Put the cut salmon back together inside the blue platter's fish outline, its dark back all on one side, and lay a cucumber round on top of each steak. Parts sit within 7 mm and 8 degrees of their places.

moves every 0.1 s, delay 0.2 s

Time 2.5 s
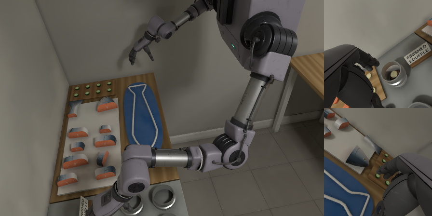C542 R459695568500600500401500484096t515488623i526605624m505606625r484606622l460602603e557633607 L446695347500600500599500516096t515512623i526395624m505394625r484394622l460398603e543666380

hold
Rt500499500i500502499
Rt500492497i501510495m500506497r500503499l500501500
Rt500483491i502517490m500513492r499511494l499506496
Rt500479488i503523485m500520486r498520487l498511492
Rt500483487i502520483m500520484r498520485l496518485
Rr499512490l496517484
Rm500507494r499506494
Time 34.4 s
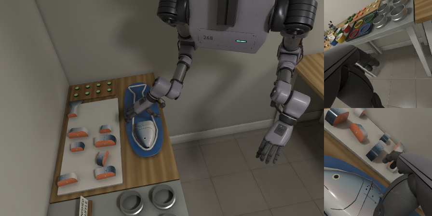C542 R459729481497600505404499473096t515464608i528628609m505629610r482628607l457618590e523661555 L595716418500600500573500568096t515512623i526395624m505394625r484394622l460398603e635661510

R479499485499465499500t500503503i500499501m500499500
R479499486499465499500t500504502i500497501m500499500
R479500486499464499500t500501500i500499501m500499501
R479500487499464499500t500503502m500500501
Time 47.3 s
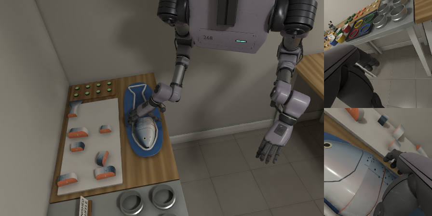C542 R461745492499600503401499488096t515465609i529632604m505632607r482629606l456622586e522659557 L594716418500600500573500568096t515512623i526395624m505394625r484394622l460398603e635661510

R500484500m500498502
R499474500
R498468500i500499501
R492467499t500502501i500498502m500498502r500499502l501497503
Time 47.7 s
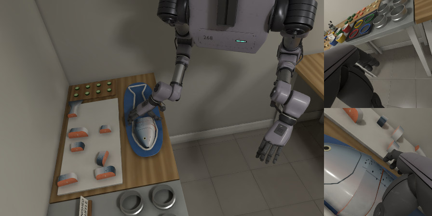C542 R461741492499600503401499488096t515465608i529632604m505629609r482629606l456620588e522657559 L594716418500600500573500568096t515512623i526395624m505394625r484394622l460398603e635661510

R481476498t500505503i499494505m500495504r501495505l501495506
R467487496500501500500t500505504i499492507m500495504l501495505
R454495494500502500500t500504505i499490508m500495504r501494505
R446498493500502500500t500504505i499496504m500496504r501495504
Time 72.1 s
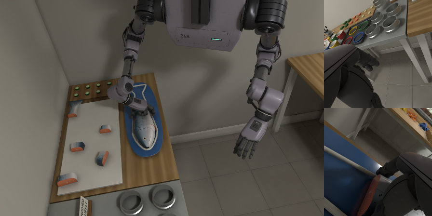C542 R455745509500600500599500516096t515487623i526603625m505607626r489540565l473538559e454654565 L573716425500600500573500568096t515512623i526395624m505394625r484394622l460398603e613661517

R499474500
R497468498500502500500
R495468495500505500500t500503501i500500499m500498500
R489476487500512500500m500499500
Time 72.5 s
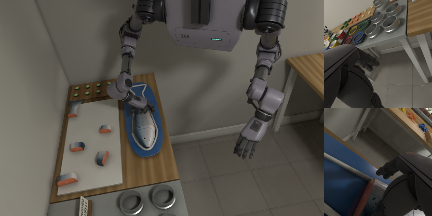C542 R455737509499600500599501516096t515487623i526603625m505607626r489540566l473537560e444644568 L573716425500600500573500568096t515512623i526395624m505394625r484394622l460398603e613661517

R482488478500520499500t500507502i500499500m500497500l500500499
R475496469500527499500t500501500i500503499m500499500l500500499
R469499464500532500500t500501500m500501500l500501500
R466500460499536500500t500499500m500498500l500500501
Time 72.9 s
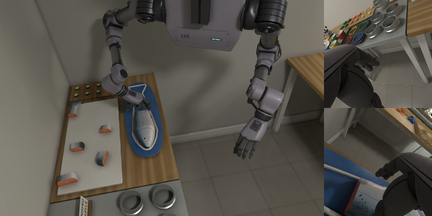C542 R450729502500600501600500495093t515493624i525598627m505604626r489540566l473537559e426631563 L573716425500600500573500568096t515512623i526395624m505394625r484394622l460398603e613661517

R466501460499536500500t500499500i500503499
R466501460499536500500
R467501461499536500500
R466501461500536501500
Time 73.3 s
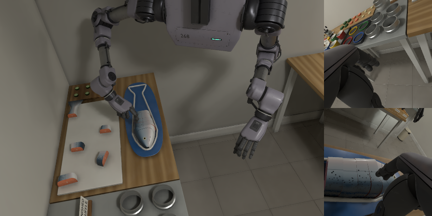C542 R436728486500600501585500447095t515491624i525599626m505603625r489540566l473538560e420628557 L573716425500600500573500568096t515512623i526395624m505394625r484394622l460398603e613661517

R467501461500535501500
R467501460499536501500
R466501460499537501500
R466501460500536501500
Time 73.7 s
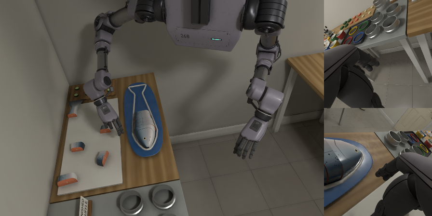C542 R423728469501600501548500412094t515491624i525599626m505602626r489540566l473537560e425639556 L573716425500600500573500568096t515512623i526395624m505394625r484394622l460398603e613661517

R466501459500536501500
R467501460500536501500
R467502460500537501500
R467501460500537502500
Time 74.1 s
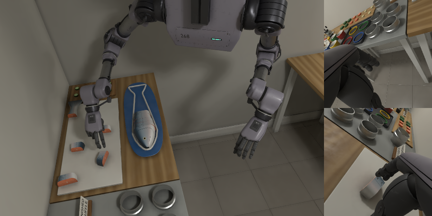C542 R409728453502600500498500400094t515491624i525599626m505602626r489540566l473537560e437658547 L573716425500600500573500568096t515512623i526395624m505394625r484394622l460398603e613661517

R467501460500537502500
R467501461501536501500
R467501460501536501500
R468501459501536501500
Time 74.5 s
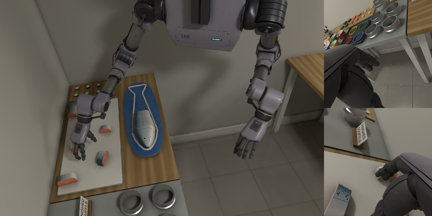C542 R393729434502600500442501418094t515491624i525599626m505602626r489540566l473537560e446672525 L573716425500600500573500568096t515512623i526395624m505394625r484394622l460398603e613661518

R469501460501535501500
R472501463501532502500
R477500469501527502500
R485501478501519501500
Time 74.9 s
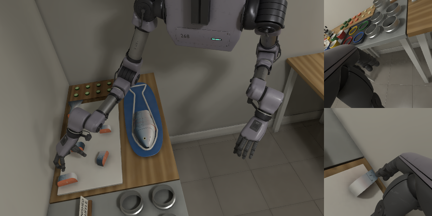C542 R381729420502600500413501451094t515491624i525599626m505602626r489540566l473537560e449674496 L573716425500600500573500568096t515512623i526395624m505394625r484394622l460398603e613661518

R493500487501510501500
R498501495500505501500
R501501499500502500500
hold
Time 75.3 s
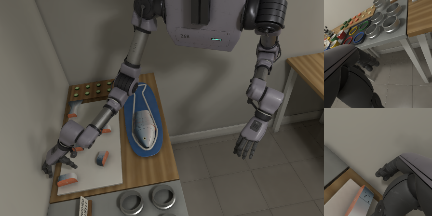C542 R375729412500600500404500473094t515491624i525599626m505602626r489540566l473537560e449671483 L573716425500600500573500568096t515512623i526395624m505394625r484394622l460398603e613661517

hold
R500504500
R500510500
R500519500
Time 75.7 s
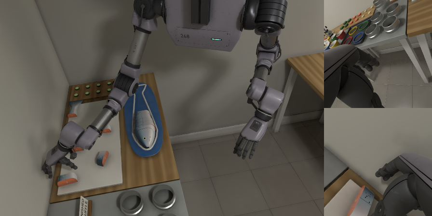C542 R375729412500600500404500474094t515491624i525599626m505602626r489540566l473537560e449671483 L573716425500600500573500568096t515512623i526395624m505394625r484394622l460398603e613661517

R500525500
R500529500
R500528500t500502500m500499500
R500522500t500505500i500500499m500496500
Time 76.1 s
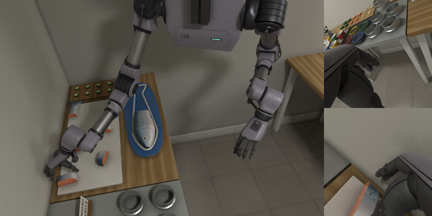C542 R375739412501600500404501474094t515491624i525599626m505602626r489540566l473537560e449670479 L573716425500600500573500568096t515512623i526395624m505394625r484394622l460398603e613661517

R500514500t500505500i500500499m500496500
Rt500505500i500501499m500495500
Rt500505500i501508498m500495500
Rt500501500m500495500
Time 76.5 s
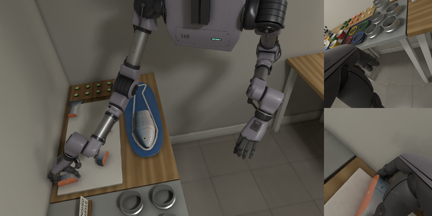C542 R375745412501600500404501474086t515496624i525596627m505599625r489540566l473537560e449669476 L573716425500600500573500568096t515512623i526395624m505394625r484394622l460398603e613661517

R500500500t500499500m500495500
Rm500495500
Rm500495500
Rm500495500
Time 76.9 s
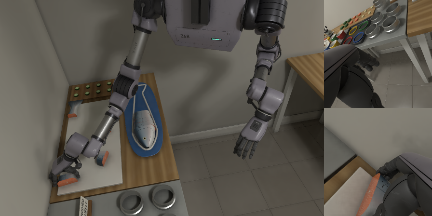C542 R375746412500600500404500474085t515497624i526603625m505592625r489540566l473537560e449669476 L573716425500600500573500568096t515512623i526395624m505394625r484394622l460398603e613661517

Rt500506501i500498501m500499500l500500499
Rt501513501i500495501m500497499r500500498l500500498
Rt501519501i500493502m500494499r500500497l500500497
Rt500516501i500495501m500491499r500500497
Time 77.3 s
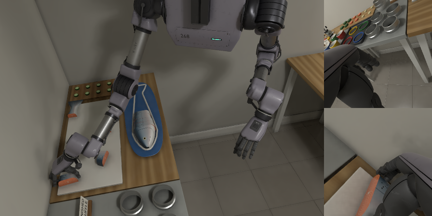C542 R375746412500600500404500474081t515499625i525600626m505591625r489540565l473537559e449669476 L573716425500600500573500568096t515512623i526395624m505394625r484394622l460398603e613661517

Ri500495501m500488499r500500497l500500498
Rm500486499r500500497l500500498
Rt500512500r500500497l500500498
R499498500r500501497l500500498
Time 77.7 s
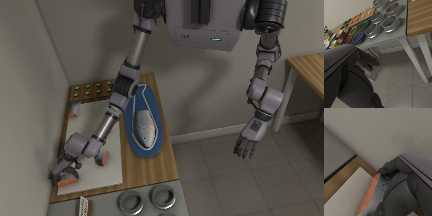C542 R375745412501600500404501474075t515504625i525596627m505591625r489540562l473537556e449669476 L573716425500600500573500568096t515512623i526395624m505394625r484394622l460398603e613661517

R500491500
R500482500t500513500r500501497l500501498
R500471501
R501464502
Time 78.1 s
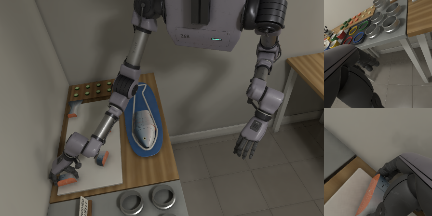C542 R375743412500600500404500474074t515504625i525594627m505590625r488541558l473538554e449670478 L573716425500600500573500568096t515512623i526395624m505394625r484394622l460398603e613661517

R507468508r500501499l500501498
R516480517
R525491529500501500500
R532497537
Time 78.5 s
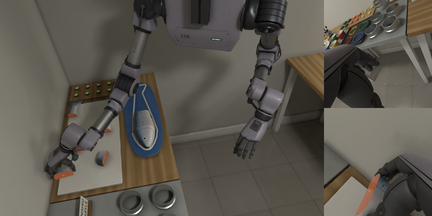C542 R378729416500600500404500474073t515504625i525594627m505590625r488542556l472539551e451674488 L573716425500600500573500568096t515512623i526395624m505394625r484394622l460398603e613661517

R536500541500502500500
R539501543
R539501543501502499500
R539500543501502499500
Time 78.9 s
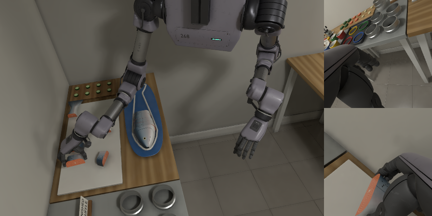C542 R391728430500600500403499476073t515504625i525594627m505590625r488542556l472539551e460679509 L573716425500600500573500568096t515512623i526395624m505394625r484394622l460398603e613661517

R539500543t499513500i501499500r500501500l500501500
R538501543500501500500
R539501544500502500500
R539501542500502499500
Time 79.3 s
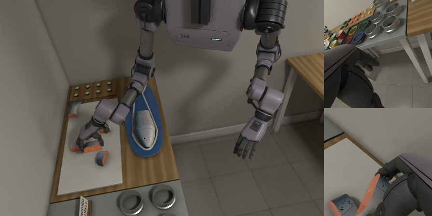C542 R407728448500600500403500478073t515504625i525594627m505590625r488543556l472540551e472679529 L573716425500600500573500568096t515512623i526395624m505394625r484394622l460398603e613661517

R539500543500502499500
R539500544500502500500
R537500542500502500500
R536501540
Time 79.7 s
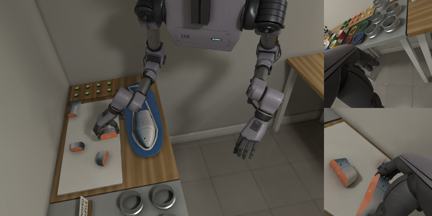C542 R425728469500600500402500481073t514504625i525594627m505590625r488543556l472540551e487673547 L573716425500600500573500568096t515512623i526395624m505394625r484394622l460398603e613661517

R529500532500501499500
R520500523
R511500512
R504500505
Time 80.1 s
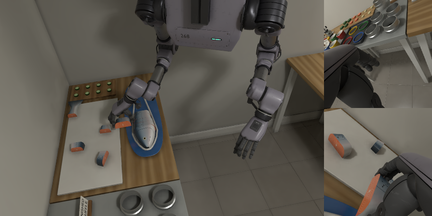C542 R438728483500600500402500483073t514504625i525594627m505590625r488543556l472540551e501664558 L574716425500600500573500568096t515512623i526395624m505394625r484394622l460398603e613661517

hold
hold
hold
B499500500
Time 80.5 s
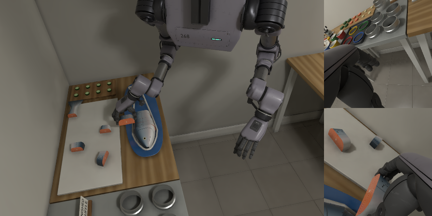C542 R439728484500600500402500482073t514504625i525594627m505590625r488543556l472540551e502663559 L573716425500600500573500568096t515512623i526395624m505394625r484394622l460398603e613661517

B491501500
B477502500
B462503500
R502501503 B450503501
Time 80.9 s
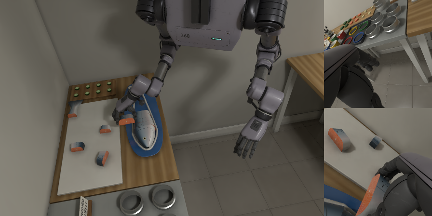C542 R440728487501600499402500482073t514504625i525594627m505590625r488543556l472540551e504663562 L575716428500600500573500568096t515512623i526395624m505394625r484394622l460398603e615661521

B443503501
B444503500
B450503500
B464503500
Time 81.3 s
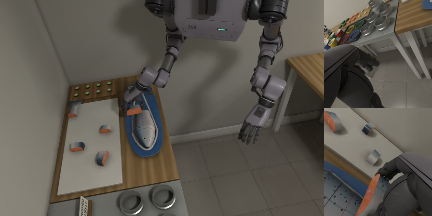C542 R451729511501600500402501482073t514504625i525594627m505590625r488543556l472540551e514663582 L586716452500600500573500569096t515512623i526395624m505394625r484394622l460398603e624661542

B479502501
hold
hold
hold
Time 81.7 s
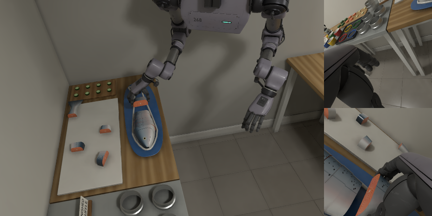C542 R455729518501600500402501482073t514504625i525594627m505590625r488543556l472540551e518663592 L590716459500600500573500569096t515512623i526395624m505394625r484394622l460398603e629661552

hold
hold
hold
R500504500
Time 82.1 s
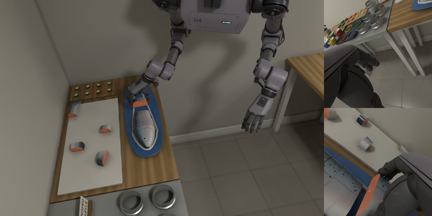C542 R454729517501600500402500482073t514504625i525594627m505590625r488543556l472540551e518663592 L589716458500600500573500569096t515512623i526395624m505394625r484394622l460398603e629661551

R500510500
R500520499501501500500
R499528498
R500529498
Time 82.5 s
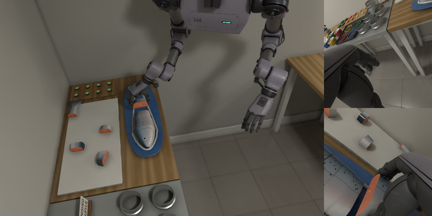C542 R454733517501600500402501483073t514504625i525594627m505590625r488543556l472540551e517664590 L589716458500600500573500569096t515512623i526395624m505394625r484394622l460398603e629661551

R500525499500501499500
R500516499
R500509498t501509500i501500500m500491499
R500504498t500503500m500497500
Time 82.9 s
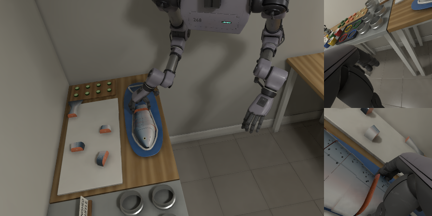C542 R454744517502600501401502484073t514504625i525594627m505590625r488543556l472540551e516667587 L589716458500600500573500569096t515512623i526395624m505394625r484394622l460398603e629661551

Rt500499500m500501500
Ri500501500
hold
Rt500500501i500502500m500501500
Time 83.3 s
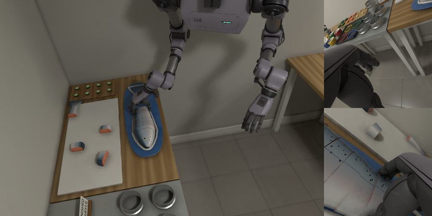C542 R454745516501600501401502484077t514502625i525595627m505592625r488543556l472540551e516667586 L589716458500600500573500569096t515512623i526395624m505394625r484394622l460398603e629661551

Rt500498500i500503499m500503500
Rt500491500i500505499m500509500r500499503l500499502
Ri501506498m500509500r500497506l501498505
Ri501508498r500497507l501498506
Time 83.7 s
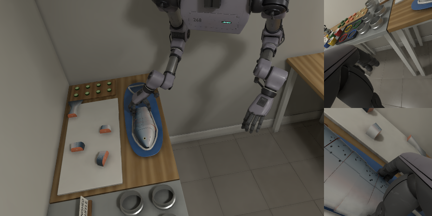C542 R454745516502600501401502484083t514498625i525597627m505596626r488543557l472540551e516667586 L589716458500600500573500569096t515512623i526395624m505394625r484394622l460398603e629661551

Rt501498500r500499506l500499505
Rt501499500r500500504l500500503
R500499500l500500502
R500497500i500499500
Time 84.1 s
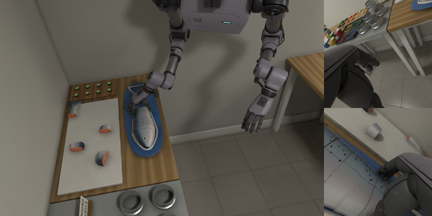C542 R454745516502600501401502484096t515492624i526604625m505602625r489540565l473538558e516667586 L589716458500600500573500569096t515512623i526395624m505394625r484394622l460398603e629661551

R500491500r500500501
R500480500i500498501
R499471499501499500500
R497468495501498500500
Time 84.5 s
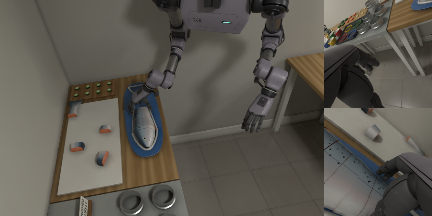C542 R454740516502600501401502484096t515492624i526603625m505602625r489540566l473538559e516666588 L589716458500600500573500569096t515512623i526395624m505394625r484394622l460398603e629661551

R493472489500495500500t500502500i500497500m500498500
R487482477500490500500t500504500i500497500m500496500
R480491465500484501500i500497500
R475497456499480501500t500504501r500500499
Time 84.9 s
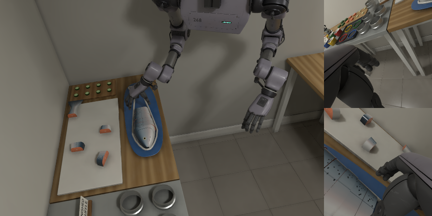C542 R451729511502600501403502476090t515494625i525600626m505600625r489540566l473538559e514667587 L589716459500600500573500569096t515512623i526395624m505394625r484394622l460398603e629661551

R472500452499478500500t500499500r500499500
R471500450499477500500t500499500
R471499449499477500500
R471499450499477500500
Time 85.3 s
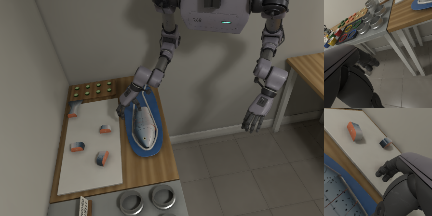C542 R440729491501600501415501447088t515496625i525598626m505598625r489540566l473538559e497674577 L589716458500600500573500569096t515512623i526395624m505394625r484394622l460398603e629661551

R471500449499476500500
R471500449499476500500r500501500
R471499449499477500500
R471499451500478500500
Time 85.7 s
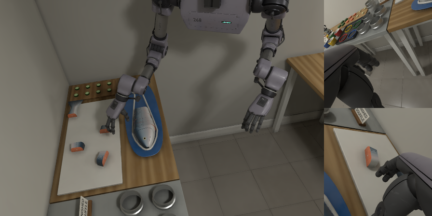C542 R427729467501600500441501419088t515496625i525598626m505598625r489540566l473538559e480678562 L589716458500600500573500569096t515512623i526395624m505394625r484394622l460398603e629661551

R471500451499477500500
R474500454499478500500
R477500460499481500500
R483499469499486501500
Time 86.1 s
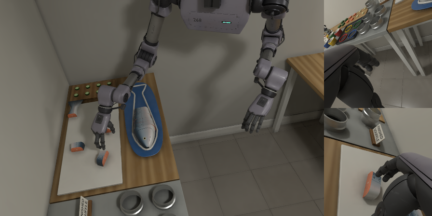C542 R416729449501600500467501406088t515496625i525598626m505598625r489540566l473538559e466676541 L589716458500600500573500569096t515512623i526395624m505394625r484394622l460398603e629661551

R489499480499491501500
R496500492
R499500498500499500500
hold
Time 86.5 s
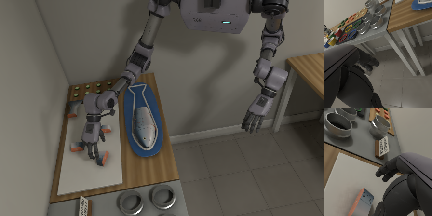C542 R411728440501600499481499402088t515496625i525598626m505598625r489540566l473538559e461673530 L589716458500600500573500569096t515512623i526395624m505394625r484394622l460398603e629661551

R500500500
R500502500
R500506500
R500511500
R500520501
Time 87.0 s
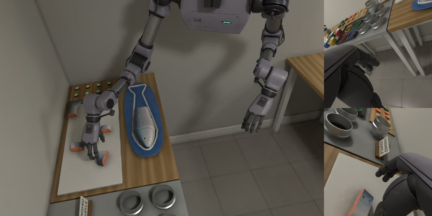C542 R411730440501600499481499402088t515496625i525598626m505598625r489540566l473538559e461673529 L589716458500600500573500569096t515512623i526395624m505394625r484394622l460398603e629661551

R499527501
R500530501
R500528500501501501500t500501500i500499500m500498500
R500521500t500504500i500496500m500495500
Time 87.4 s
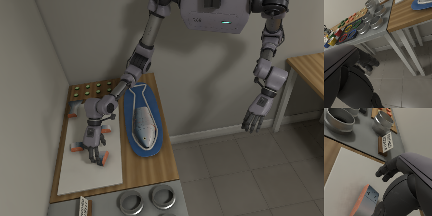C542 R411738440501600499481500402088t515496625i525598626m505598625r489540566l473538559e462673526 L589716458500600500573500569096t515512623i526395624m505394625r484394622l460398603e629661551

R500512500
Rt500503500i500497500m500495500
Rt500503500i500497500m500495500
Rt500503500i500497500m500495500
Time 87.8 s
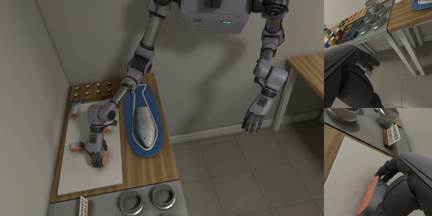C542 R411746440500600500480500402079t515500625i525594626m505593625r489540566l473538559e463673523 L589716458500600500573500569096t515512623i526395624m505394625r484394622l460398603e629661551

Rt500503500i500497500m500495500
Rt500503500i500497500m500495500
Rt500503500i500497500m500495500
Rt500498500i500496500m500501500
